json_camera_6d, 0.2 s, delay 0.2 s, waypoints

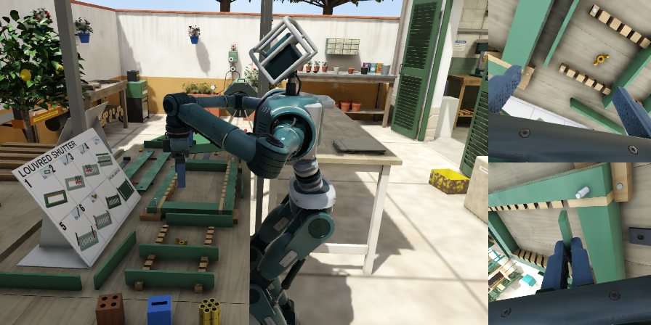R -241 -79 1552, 7 95 -31, 7 31 95, 7. L -187 38 1012, -3 94 34, 24 33 -91, 110. Base. Camera 569, 3 -94 -34
{"right": {"position": [-0.241, -0.079, 1.552], "rotation": [-0.996, 0.083, 0.042, 0.066, 0.307, 0.949], "gripper": 0.007}, "left": {"position": [-0.187, 0.038, 1.012], "rotation": [0.970, -0.058, 0.234, 0.240, 0.335, -0.911], "gripper": 0.110}, "base": [0.000, 0.000, 0.000]}

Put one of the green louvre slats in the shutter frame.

{"right": {"position": [-0.240, -0.054, 1.549], "rotation": [-0.998, 0.060, -0.020, 0.002, 0.345, 0.939], "gripper": 0.000}, "left": {"position": [-0.187, 0.038, 1.012], "rotation": [0.970, -0.058, 0.234, 0.240, 0.335, -0.911], "gripper": 0.110}, "base": [-0.001, 0.000, 0.000]}
